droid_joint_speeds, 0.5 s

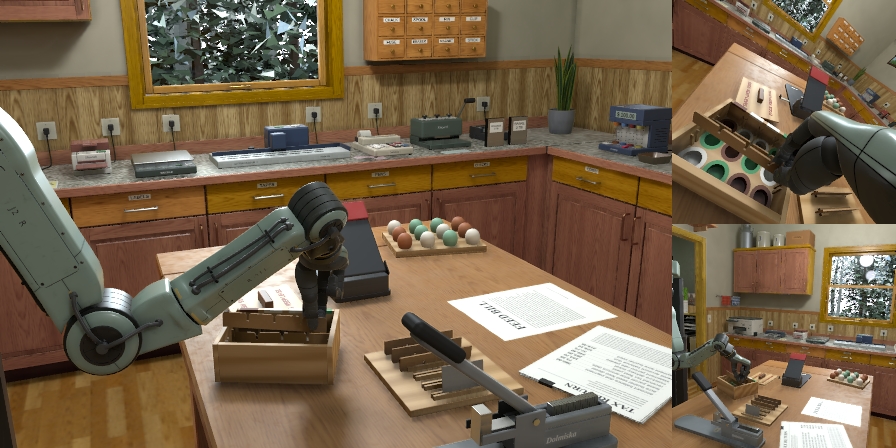R joints -42 16 105 38 -104 -52, 350 417 103, -6 1 -100, -34 94 3, 0, tips 19 47 149, 31 64 150, 8 64 150, -13 51 67. Torso joints 708. Base. Camera 865 -516 574, -43 86 -27, 90 44 -2

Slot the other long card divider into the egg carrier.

[-0.01, -0.03, 0.01, -0.05, 0.07, -0.06, 1.00, 0.000, 0.000, 0.000, 0.000, 0.000, 0.000, 0.000, 0.000, 0.000, 0.000, 0.000, 0.000, 0.000, 0.000, 0.000, 0.000]
